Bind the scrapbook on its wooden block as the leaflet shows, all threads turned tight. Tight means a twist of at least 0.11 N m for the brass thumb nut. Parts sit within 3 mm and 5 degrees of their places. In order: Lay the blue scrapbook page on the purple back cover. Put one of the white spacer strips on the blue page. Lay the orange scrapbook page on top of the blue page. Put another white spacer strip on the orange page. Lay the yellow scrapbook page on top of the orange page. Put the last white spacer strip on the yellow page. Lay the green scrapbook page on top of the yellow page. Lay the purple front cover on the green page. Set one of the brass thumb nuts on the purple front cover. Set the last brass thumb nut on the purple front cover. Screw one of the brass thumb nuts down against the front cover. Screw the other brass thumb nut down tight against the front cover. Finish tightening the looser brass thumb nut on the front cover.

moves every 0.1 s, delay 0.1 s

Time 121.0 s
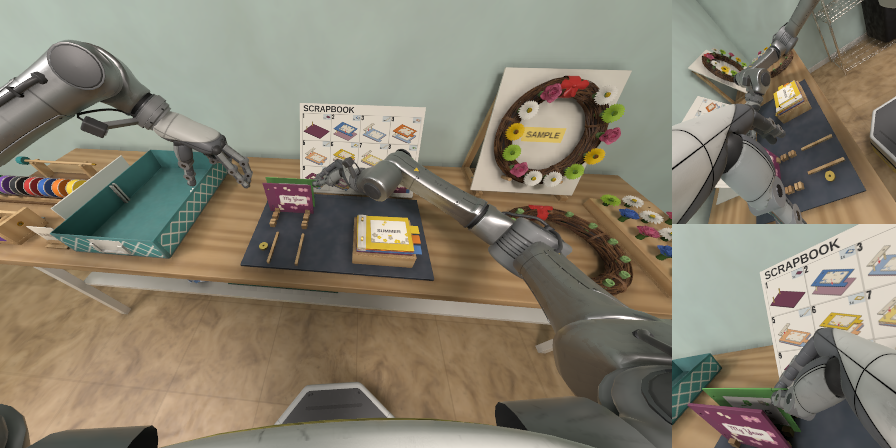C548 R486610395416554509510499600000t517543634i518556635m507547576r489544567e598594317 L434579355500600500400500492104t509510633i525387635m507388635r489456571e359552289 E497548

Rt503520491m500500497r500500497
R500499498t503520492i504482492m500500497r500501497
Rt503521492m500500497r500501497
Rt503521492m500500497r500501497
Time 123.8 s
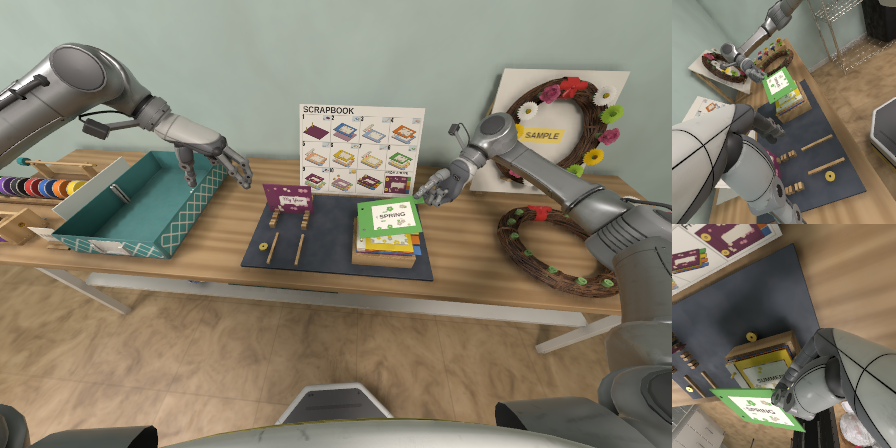C548 R556602364412514455515599501000t517543634i518556635m507549568r489547560e626574305 L434580355500600500400500492104t509510633i525387635m507388635r489456571e359552288 E497548

R500517497t503521491
R500507498t503521491
Rt503521491
R500499499t503521491
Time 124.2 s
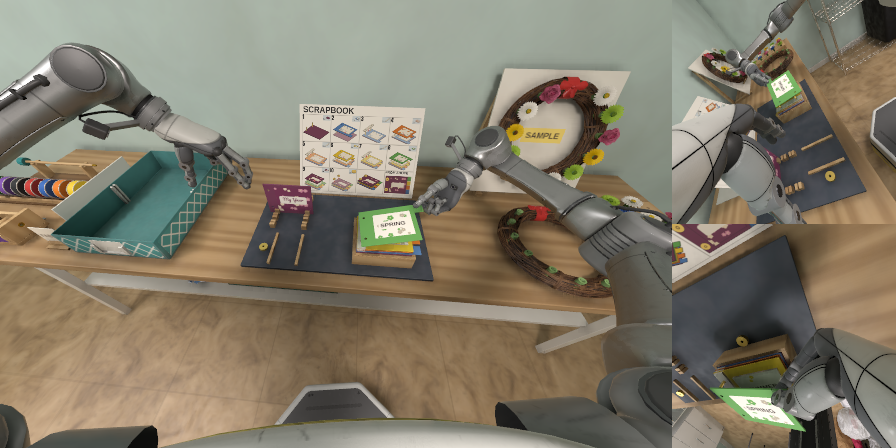C548 R557608364412513454515599499000t517543634i518556635m507549568r489547560e626578304 L434580355500600500400500492104t509510633i525387635m507388635r489456571e359552288 E497548

Rt503521491
Rt503521491
Rt503521491
Rt503521491
hold
R499499499
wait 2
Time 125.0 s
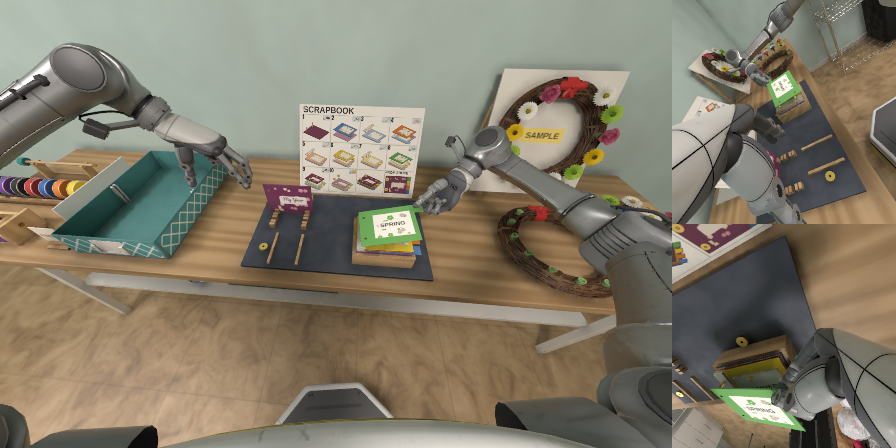C548 R557608364412513454516599499000t517543634i518556635m507549568r489547560e626577304 L434580355500600500400500492104t509510633i525387635m507388635r489456571e359552288 E497548

hold
R500502498499501502500
R501505498499502504500
R501507498499503505500
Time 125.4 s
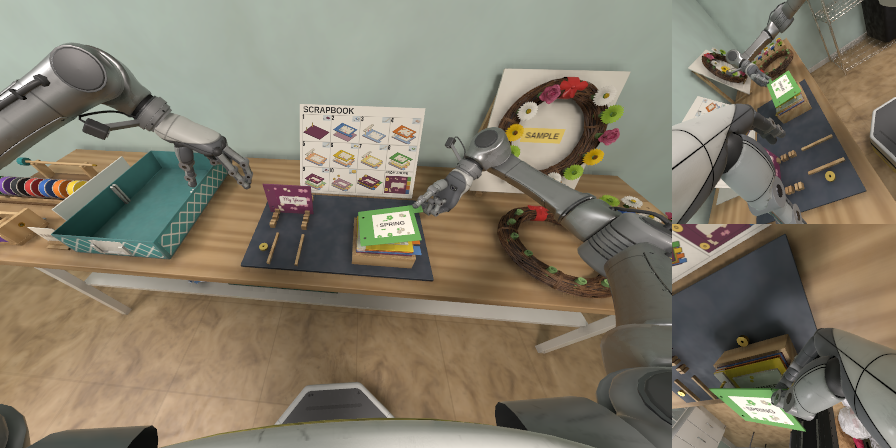C548 R557609364412511454514599498000t517543634i518556635m507549568r489547560e626578304 L434580355500600500400500492104t509510633i525387635m507388635r489456571e359552288 E497548

R501507498500503505500
R501507498500503505500
R500506498499503505500
R500506499499503505500
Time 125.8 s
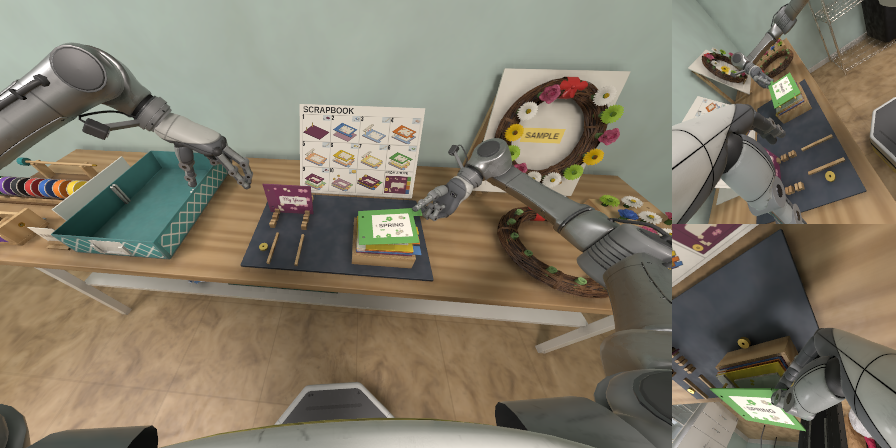C548 R557612364409505458506600497000t517543634i518556635m507549568r489547560e626582301 L434580355500600500400500492104t509510633i525387635m507388635r489456571e359552288 E497548

R501506499500502504500
R501504498500501502500
R500501498
hold
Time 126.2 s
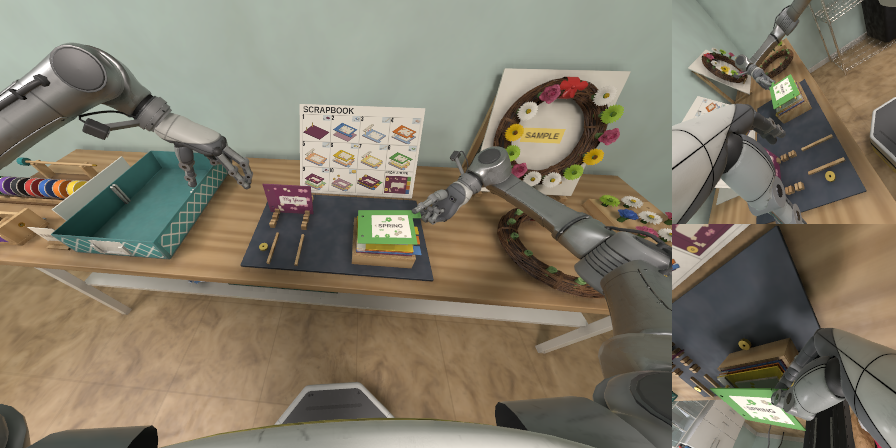C548 R557614364408500460502600496000t517543634i518556635m507549568r489547560e626585300 L434580355500600500400500492104t509510633i525387635m507388635r489456571e359552288 E497548

hold
hold
R500502499
R500505499
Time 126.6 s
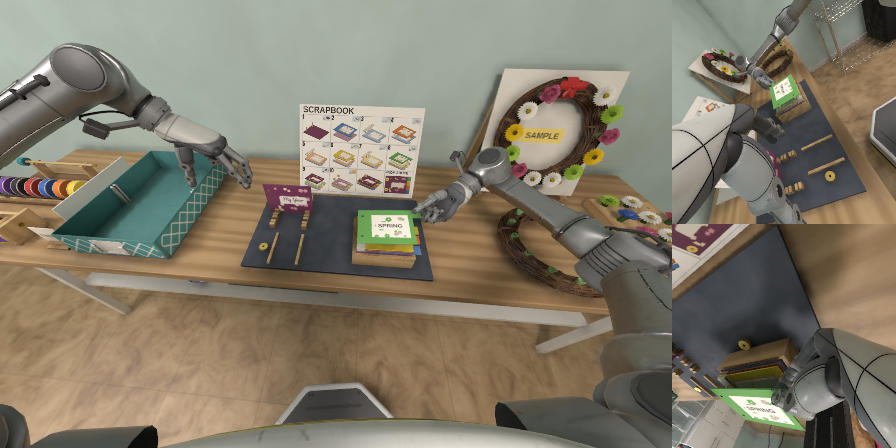C548 R557614364408500460502600496000t517543634i518556635m507549568r489547560e626585300 L434580355500600500400500492104t509510633i525387635m507388635r489456571e359552288 E497548

R500506499
R500506499
R500506499
R499505499
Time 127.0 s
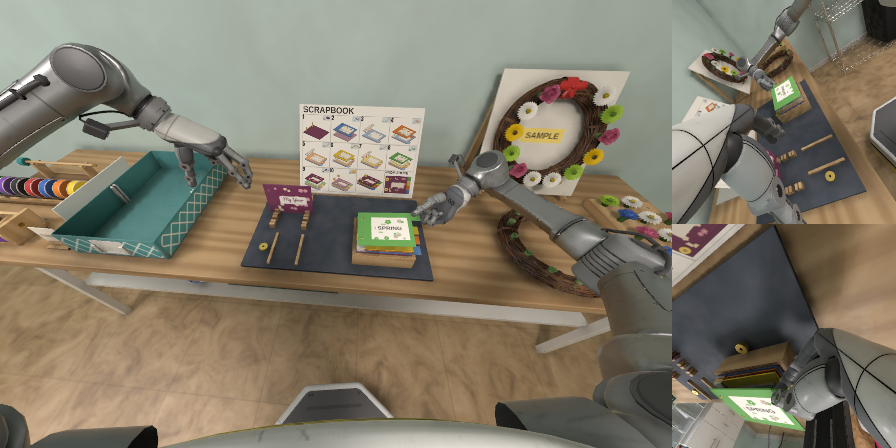C548 R557617364408500460502600496000t517543634i518556635m507549568r489547560e626586300 L434580355500600500400500492104t509510633i525387635m507388635r489456571e359552289 E497548

R499503499
hold
hold
hold
Rt502511496i502491497 Lt501494501i500504501m500504500
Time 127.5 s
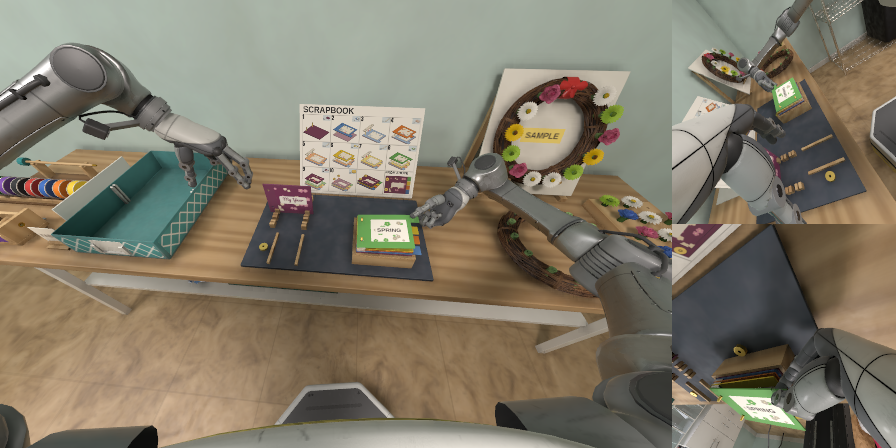C548 R557619364408500460502600496000t517543634i518556635m507549568r489547560e625587300 L434580355500600500400500492104t509510633i525387635m507388635r489456571e359552289 E497548

Rt500501500i500499500 Lt501491501i500507501m500507500
Rt500499500i500501500 Lt502489500i500509500m500510500
Lt502490500i500510500m500510500
Rt500500499i500501499 Lt502490500i500510500m500511500
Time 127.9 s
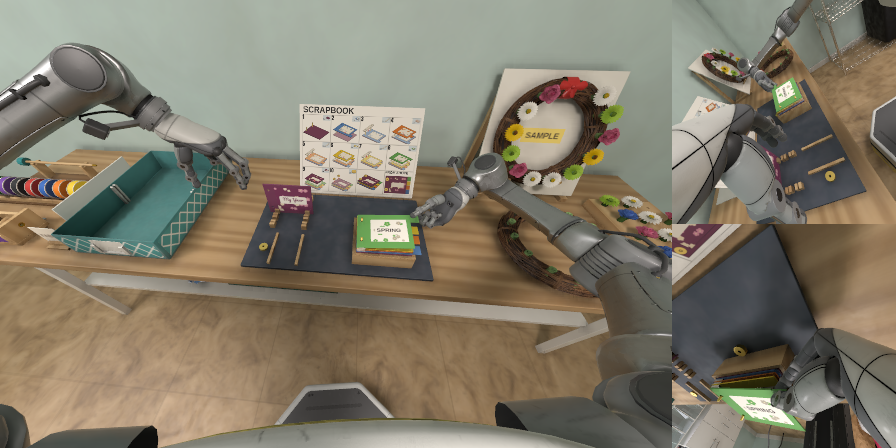C548 R557619364408500460502600496000t517541635i518558636m507548568r489547560e625587300 L434580355500600500400500492087t510500634i525397636m507396635r489456571e359552288 E497548

Rt500500499 Lt502490500i500510500m500511500
Rt499496500i499505500m500500501 Lt502489500i500510500m500511500
Rt499494500i498508500m500500502r500498505 Lt502489500i500510500m500511500
Rm500499508 Lt502490500i500510500m500511500
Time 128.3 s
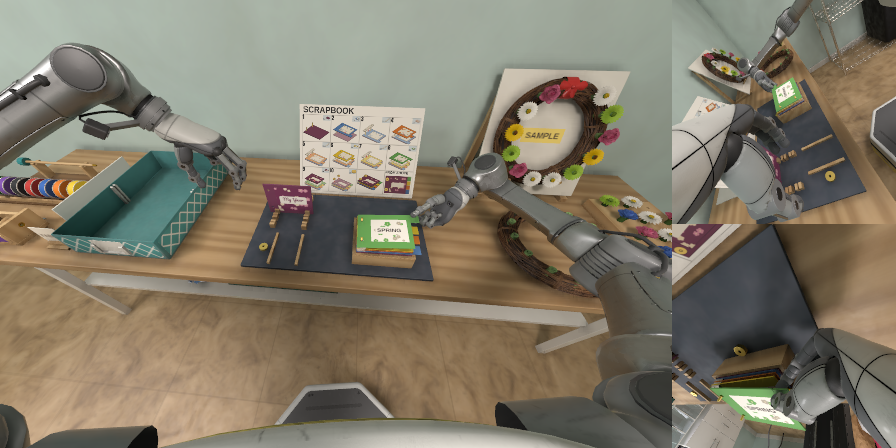C548 R557619364408500460502600496000t517539634i518561635m507549568r489547560e625587300 L434580355500600500400500492061t512487634i525410636m507410635r489456571e359552288 E497548

Ri499503500m500499505r500499506 Lt501491500i500511500m500511500
Rm500499507r500499506 Lt500497500i500505499m500505500
Ri500500501m500500506r500499505 Lt500498500i500505499m500504500
Rr500499504 Lt500498500i500503500
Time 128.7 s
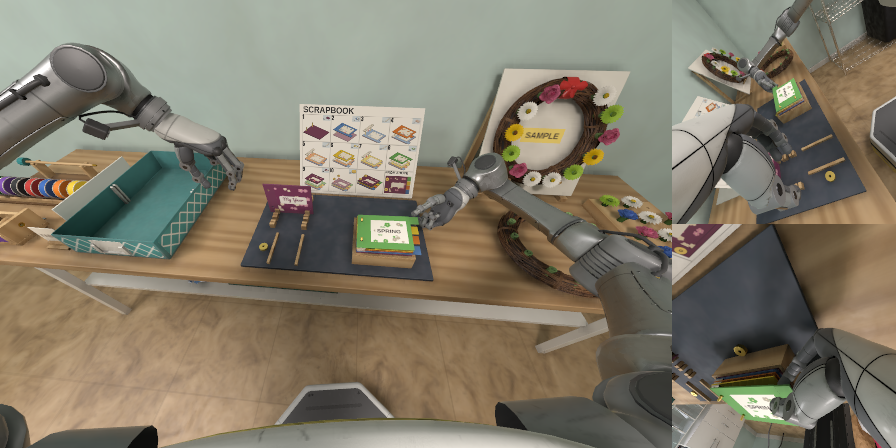C548 R557619364408500460502600496005t516535634i517566635m507547576r489545568e625587300 L434580355500600500400500492041t514478634i525420635m507421635r489456571e359552289 E497548

Rr500499502 Lt500499500i500501500m500501500
Lt500494499i500503500m500503499r500500498
Lt500499500i500501500m500501500r500500501
Lt500498500i500501500m500501500r500500501
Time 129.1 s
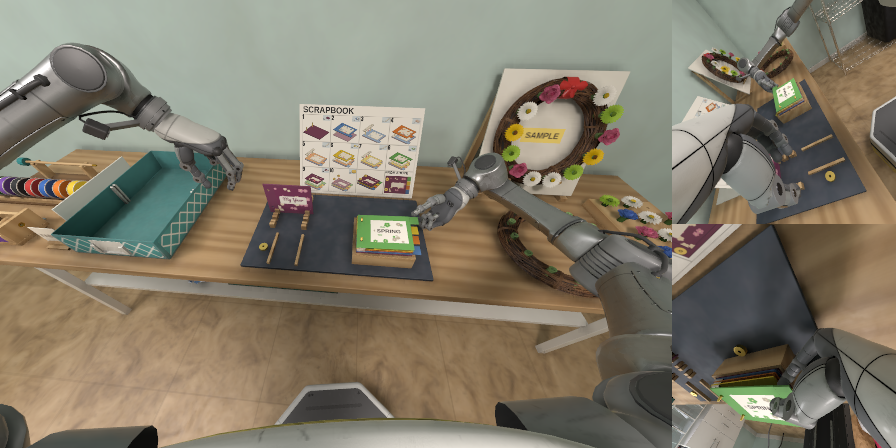C548 R557619364408500460502600496005t516535634i517565636m507547580r489543571e625587300 L434580355500600500400500492035t514475634i525424635m506424635r489456570e359553289 E497548

R500498499 Lt500501500m500499500r500500501
R500496499i500501500 Lm500499500
R500495498 Lt500501500
R503495500
R509497503
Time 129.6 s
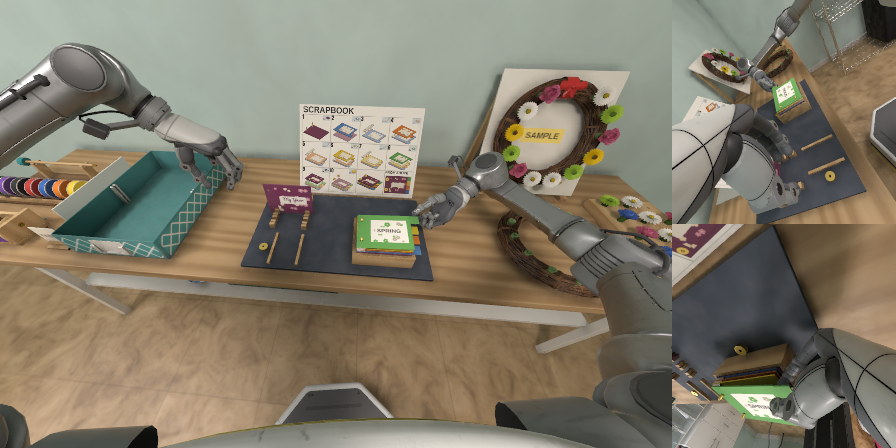C548 R557618364408500460502600496005t516535634i517566636m507547580r489543571e626587300 L434580355500600500400500492036t514475634i525424635m507423635r489456571e359553288 E497548

R513496504
R515491504
R512479503502500500500
R506464502505499499500
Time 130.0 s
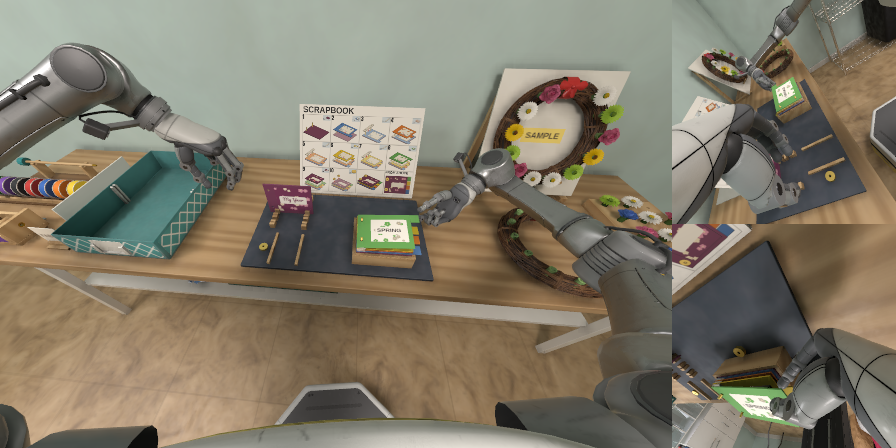C548 R562616366408500460502600496005t516535634i517566636m507547580r489543571e626585300 L434580355500600500400500492036t514476634i525424635m507423635r489456571e359553288 E497548

R492460504512498497500
R476469508520496495500
R465479511526494493500
R462483512528495492500
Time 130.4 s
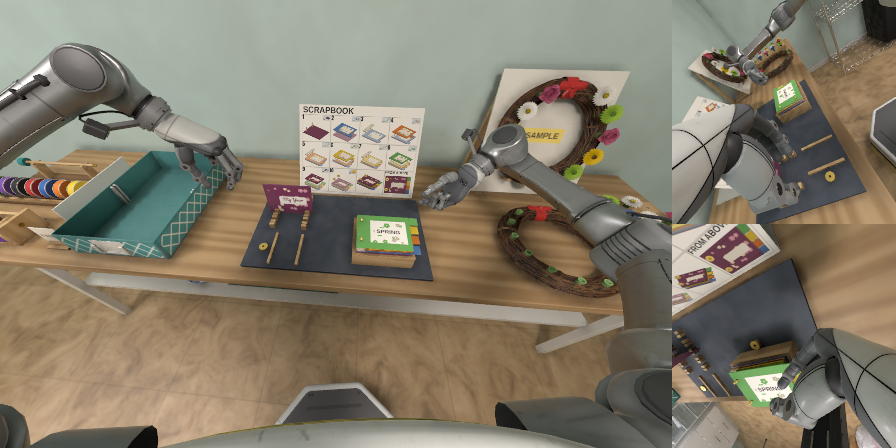C548 R559602368410511458506599514005t516535634i517566636m507547580r489543571e628577302 L434580355500600500400500492036t514476634i525424635m507423635r489456571e359553289 E497548

R461483512529495493500
R461483511529495493500
R459486510528495493500
R455489510528495493500
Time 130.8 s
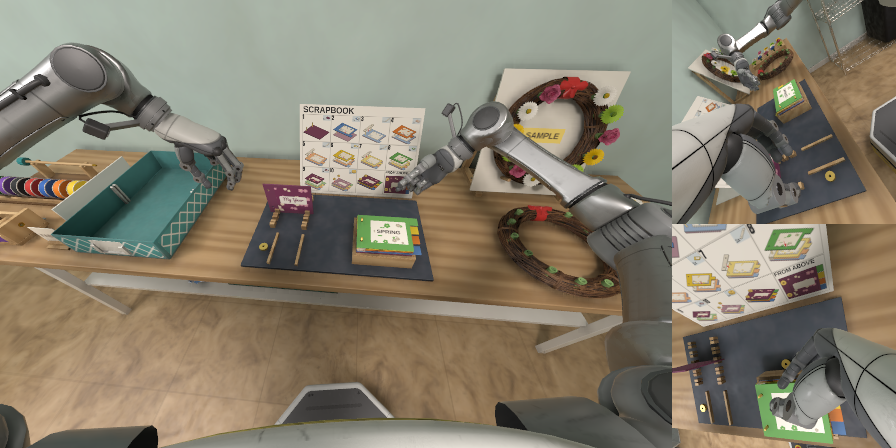C548 R543597374416539461514583554005t516535634i517566636m507547580r489543571e626573305 L434580355500600500400500492036t514476634i525424635m507423635r489456571e359552288 E497548

R450494510529495493500
R447497509529495492500
R444500508529495492500
R443501509529495493500
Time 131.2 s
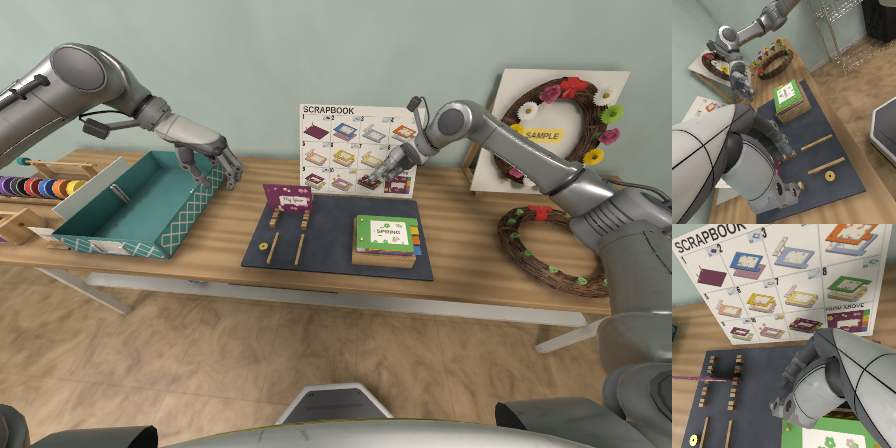C548 R523595379425561476516552584005t516535634i517566636m507547580r489543571e620570312 L434580355500600500400500492036t514476634i525424635m507423635r489456571e359552289 E497548

R443502509528495493500
R443504508527495493500e463508522
R449510506522496495500
R460518504514498497500
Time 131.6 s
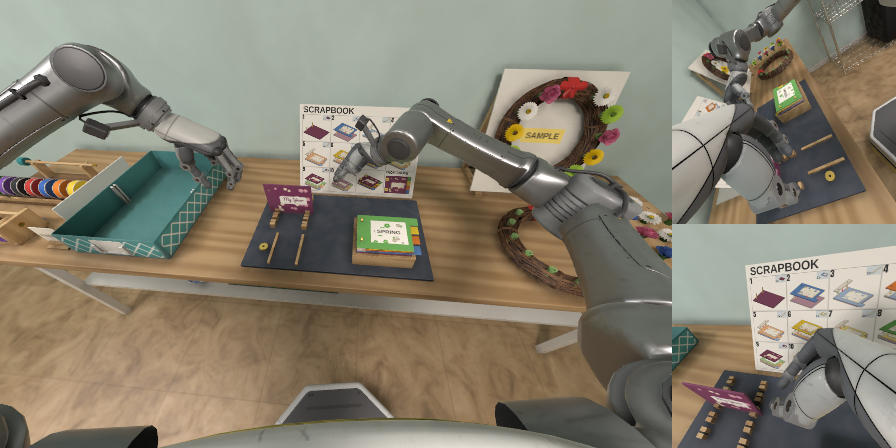C548 R499596385434575498511513599005t516535634i517566636m507547580r489543571e607571322 L434580355500600500400500492036t514476634i525424635m507423635r489456571e359552288 E497548

R472523502
R480523501
R487517500
R495507499501500500500
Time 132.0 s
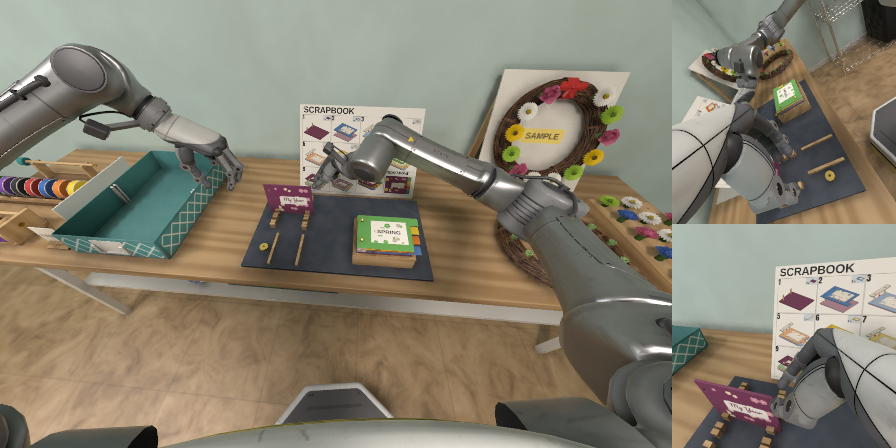C548 R485605387436577506509501600005t516535634i517566636m507547580r489543571e596577326 L434580355500600500400500492036t514476634i525424635m507423635r489456571e359553288 E497548

R500501499
hold
hold
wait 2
R502500499
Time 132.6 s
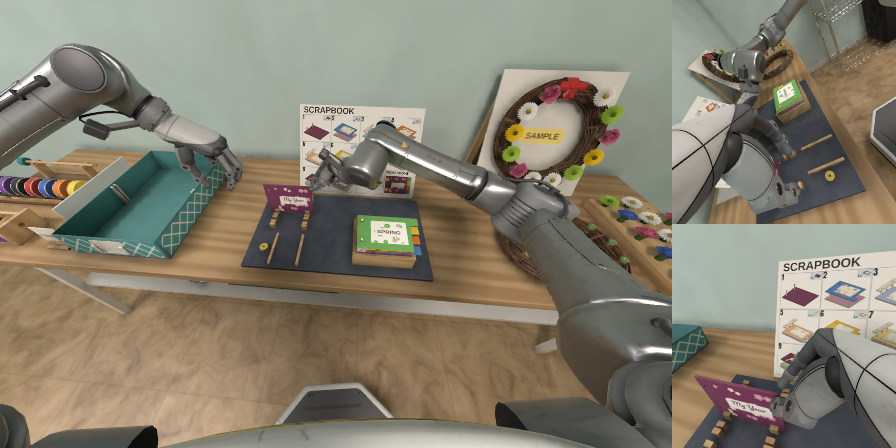C548 R484607387436577506509500600005t516535634i517566636m507547580r489543571e595578326 L434580355500600500400500492036t514476634i525424635m507423635r489456571e359553288 E497548

hold
hold
hold
R497503500
R493508500499500500500
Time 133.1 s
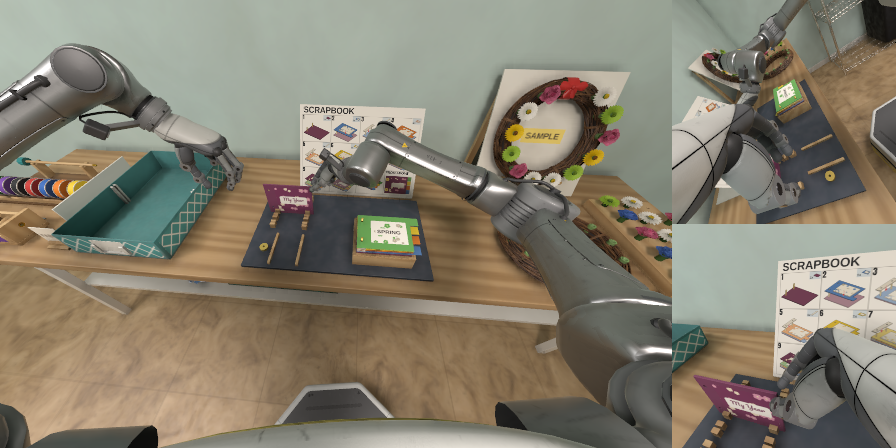C548 R484607387436577506509500600005t516535634i517566636m507547580r489543571e595578326 L434580355500600500400500492036t514476634i525424635m507423635r489456571e359553288 E497548

R491510500
R491510500
R492509500
R494507499
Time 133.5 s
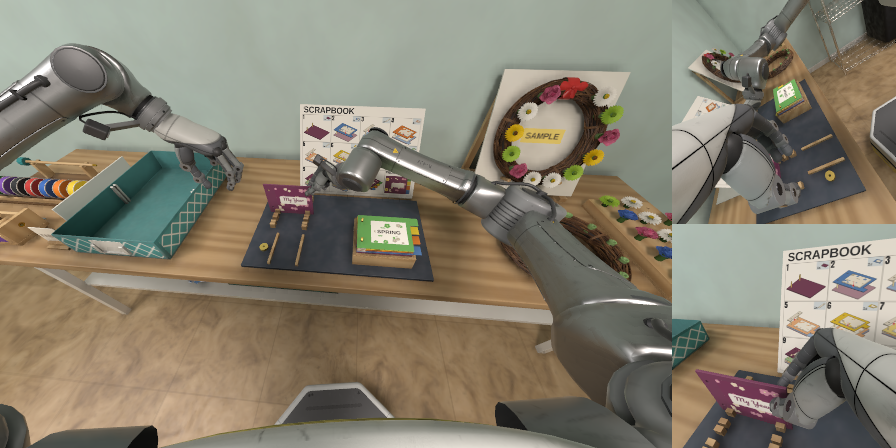C548 R480612388436577505509501600005t516535634i517566636m507547580r489543571e592581327 L434580355500600500400500492036t514476634i525424635m507423635r489456571e359553288 E497548

R496504499
R499501499
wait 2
Rt500502501i500496500
Rt500503501i500495500
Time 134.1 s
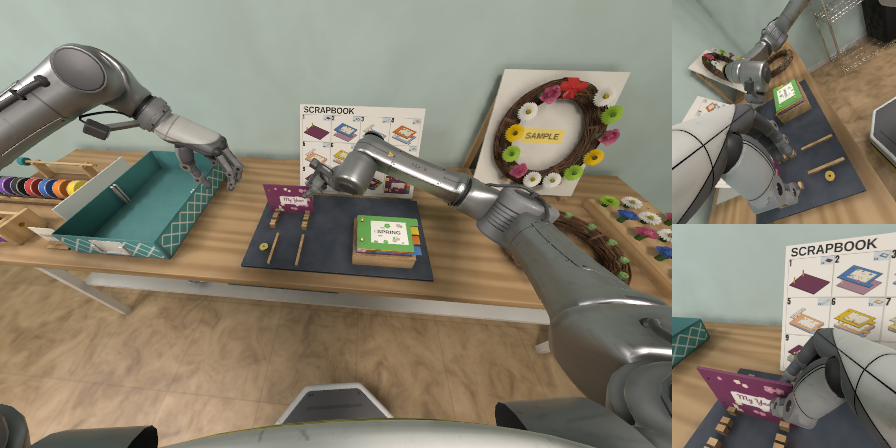C548 R478614388436577505509501600005t516535634i517566636m507547580r489543571e590582327 L434580355500600500400500492036t514476634i525424635m507423635r489456571e359553288 E497548

Rt501504500i501494500
Rt501506500i501494500
Rt501506500i501494500
hold
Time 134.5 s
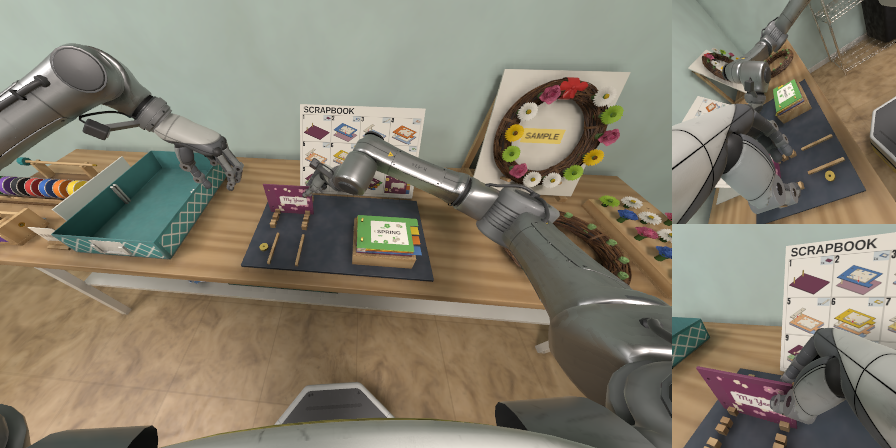C548 R478614388436577505509501600000t517539634i518560636m507547580r489543571e590582327 L434580355500600500400500492036t514476634i525424635m507423635r489456571e359553288 E497548

Rt500504498i500495498
Rt501511496i502487495m500500498r500500498
Rt502519492i504480491m500500496r500500497
Rt502522491i504479490r500500497
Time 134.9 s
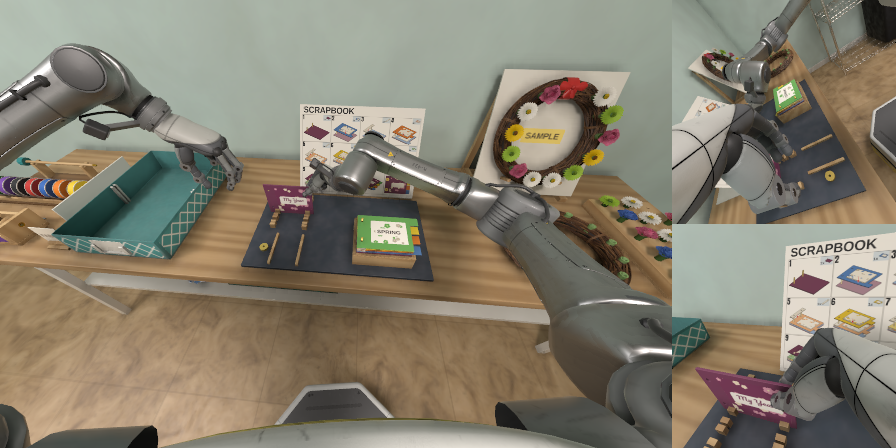C548 R478614388436577505509501600000t517541634i518557636m507547579r489543571e590582327 L434580355500600500400500492036t514476634i525424635m507423635r489456571e359553288 E497548

R501499499499500501500t502522491m500500497r500500497
Rt502521492i504479491m500500497r500500497
R501499499500500500500t502521492m500500497r500500497
Rt502521492m500500497r500500497
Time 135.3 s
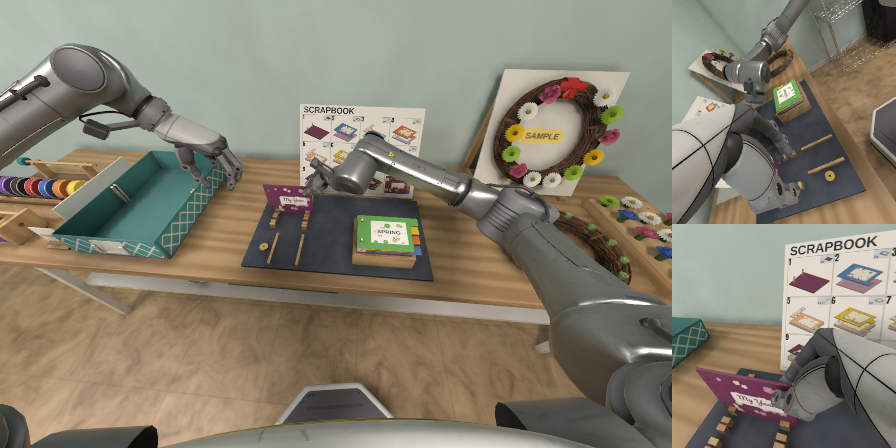C548 R478614388435576505509502600000t517542634i518557635m507548575r489543567e590582327 L434580355500600500400500492036t514476634i525424635m507423635r489456571e359553288 E497548

R501493499t502521491m500500497r500501497
R502482499t502521491m500500497r500501497
R510469498t502521491m500500497
R524459496t502521491m500501497r500501498
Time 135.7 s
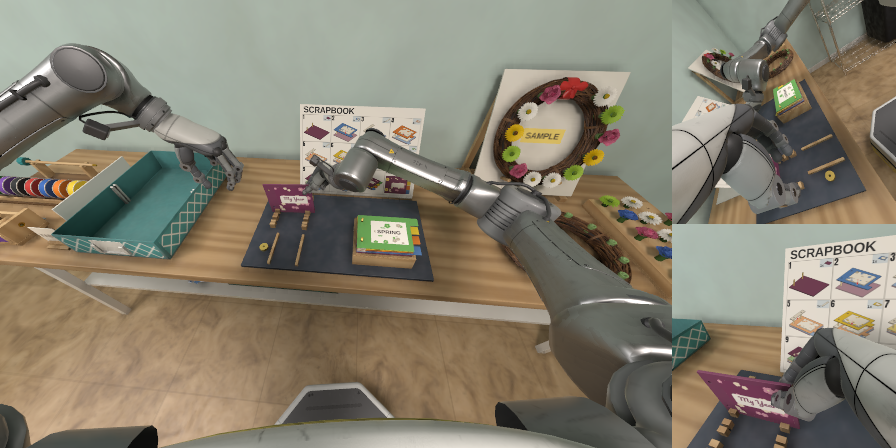C548 R479611388436577505509501600000t517542634i518557636m507548571r489544563e590580327 L434580355500600500400500492036t514476634i525424635m507423635r489456571e359553288 E497548

R537455495499500500500t502521491
R545455494498500500500t502520492r499501499e536476490
R548463493492500500500t502520492i504478490r499502499e533480488
R547478490483501501500t502520492
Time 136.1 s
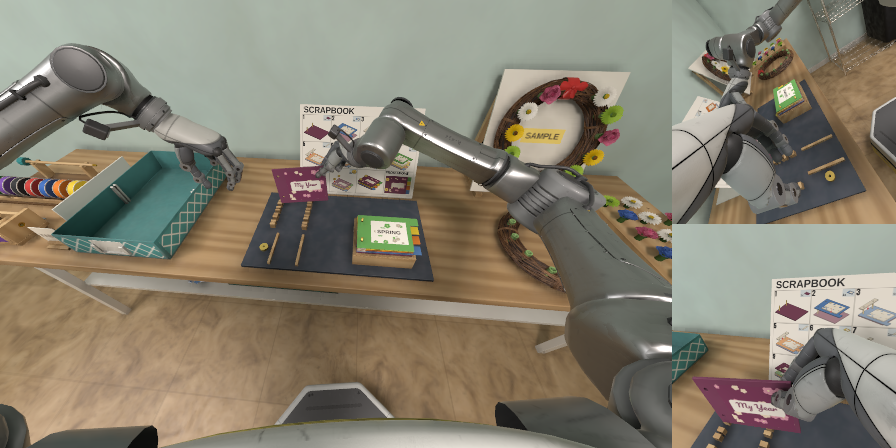C548 R492593386436577505510502599000t517543634i518557636m507549568r489545561e602570325 L434580355500600500400500492036t514476634i525424635m507423635r489456571e359553288 E497548

R543492488476502501500t502520492
R537503487472502500500t502520492
R534508488471501500500t502520492
R533510488470501501500t502520492
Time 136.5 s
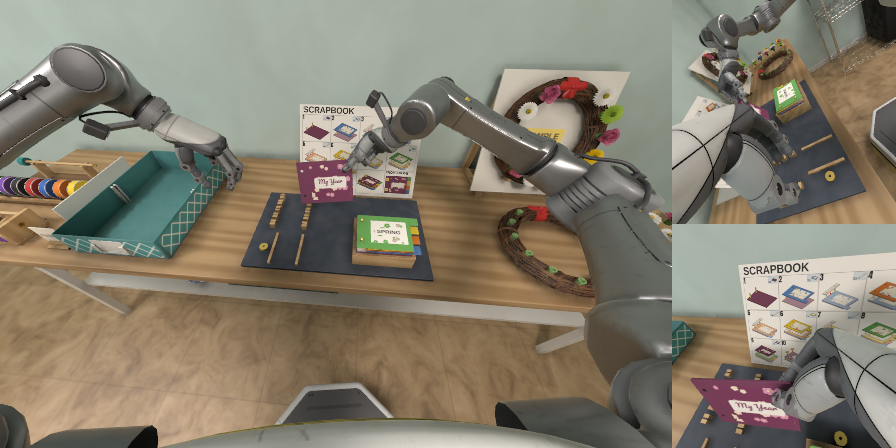C548 R510588381435574483513533594000t517543634i518557636m507549568r488547560e612564321 L434580355500600500400500492036t514476634i525424635m507423635r489456571e359553288 E497548

R533511487471502501500t502520492
R533511487471502500500t502520492
R533511487471502500500t502520492
R532512486471502500500t502520492
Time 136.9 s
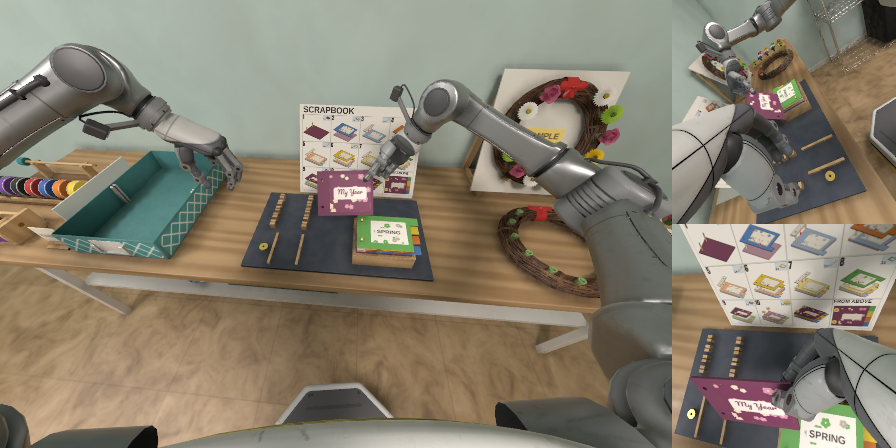C548 R524592374433560456515568571000t517543634i519557636m507549568r488547560e615565318 L434580355500600500400500492036t514476634i525424635m507423635r489456571e359553288 E497548

R532513486471502500500t502520492
R532513486471501500500t502520492
R533513485471501501500t502520492
R532513485471502501500t502520492e496508501
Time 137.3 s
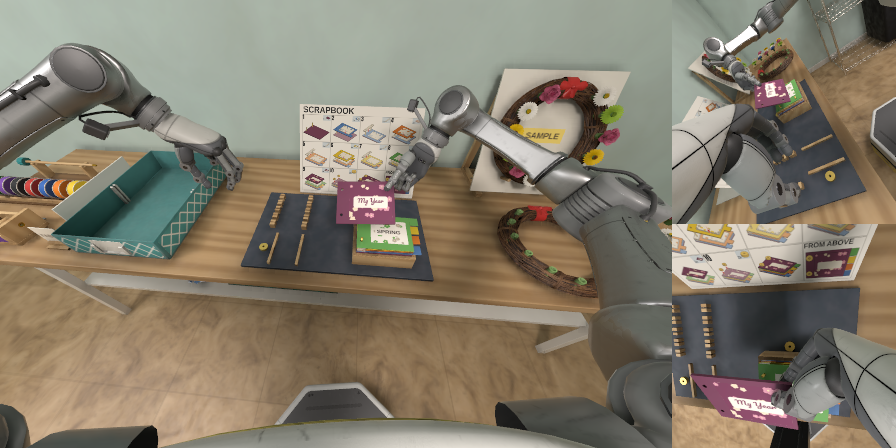C548 R537597368431537438516592536000t517543634i519557636m507549568r488547560e615568317 L434580355500600500400500492036t514476634i525424635m507423635r489456571e359552288 E497548

R528516487475501500500t502520492e496503502
R520521490482501500500t502520492e496502503
R511524493490500500500t502520492e496503502
R504522497496500500500t502520492e494507502
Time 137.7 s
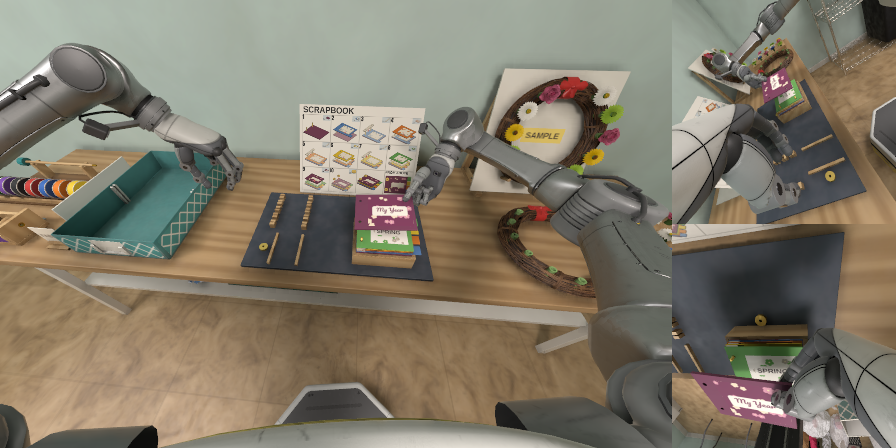C548 R548603363429512431516599502000t517543634i519557636m507549568r488547560e615570317 L434580355500600500400500492036t514476634i525424635m507423635r489456571e359552288 E497548

R501515499t502520492
Rt502520492
Rt502520492
R500499498t502520492
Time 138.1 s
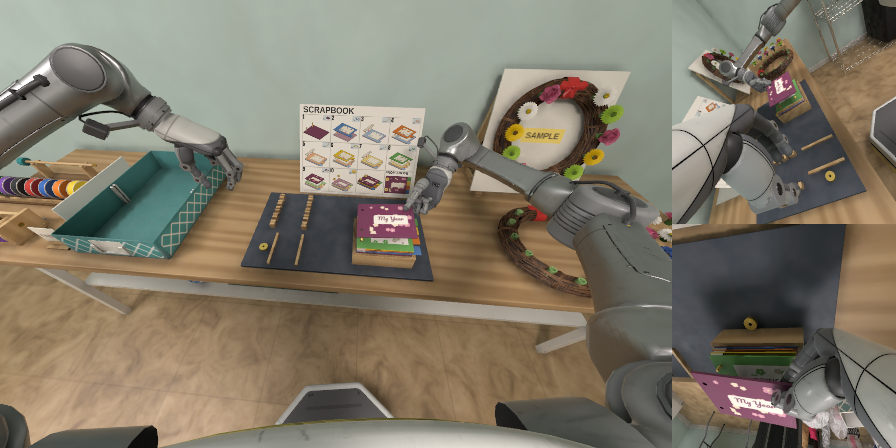C548 R550609362429510430515599498000t517543634i519557636m507549568r488547560e614572317 L434580355500600500400500492036t514476634i525424635m507423635r489456571e359552288 E497548

Rt502520492
Rt502520492
Rt502520492
Rt502520492
Rt502520492
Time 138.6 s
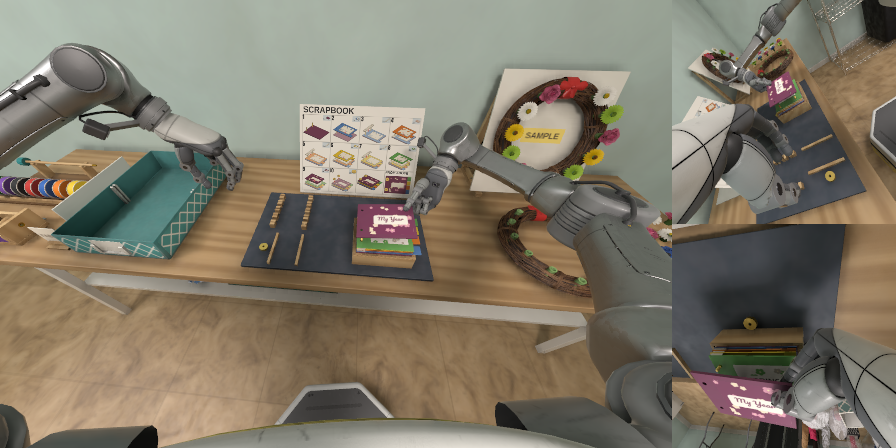C548 R550609362429510430516599498000t517543634i519557636m507549568r488547560e614572317 L434580355500600500400500492036t514476634i525424635m507423635r489456571e359552288 E497548

R499499498t502520492
Rt502520492
Rt502520492
Rt502520492
Rt502520492
Rt502520492
R500501499499500498500t502520492
R501503498499499497500t502520492
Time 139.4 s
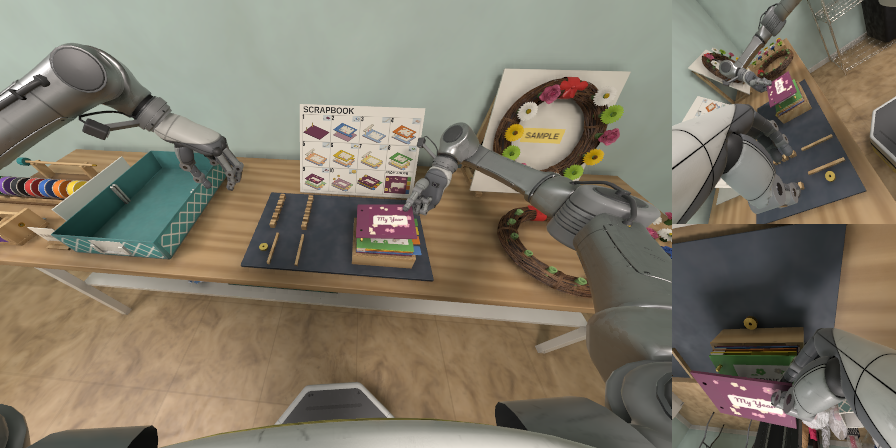C548 R549609362429510430516599498000t517543634i519557636m507549568r488547560e614572317 L434580355500600500400500492036t514476634i525424635m507423635r489456571e359553288 E497548

R501504498499499497500t502520492
R501504498499499497500t502520492
R501502498500500498500t502520492
R500500499500500499500t502520492
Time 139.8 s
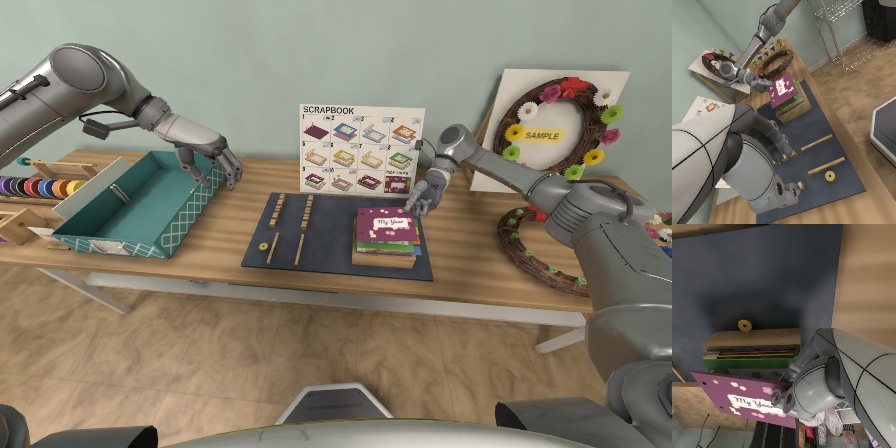C548 R550612362430512429520598497000t517543634i519557636m507549568r488547560e613572317 L434580355500600500400500492036t514476634i525424635m507423635r489456571e359552288 E497548

Rt503520492
R500499499t503520492
Rt503520492
Rt503520492
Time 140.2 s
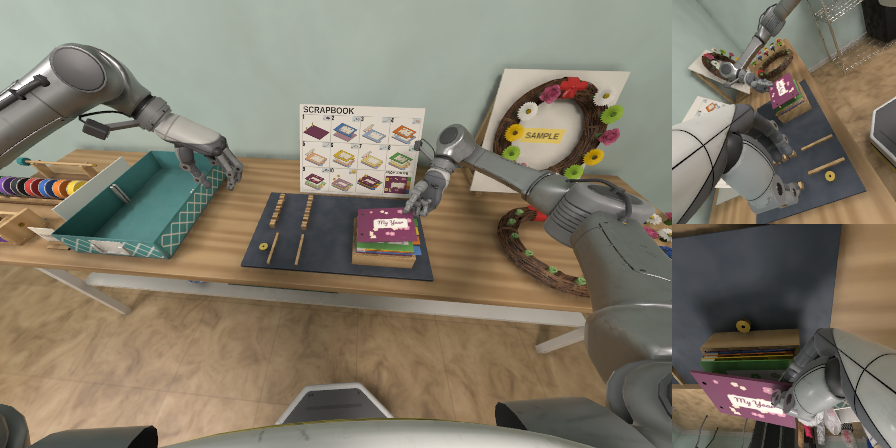C548 R550612362431513429521598497000t517543634i519557636m507549568r488547560e613572318 L434580355500600500400500492036t514476634i525424635m507423635r489456571e359552288 E497548

Rt503520492
R499499498500500497500
R499500498500500493500e496490506
R498500499500500493500
R499500500500500494500
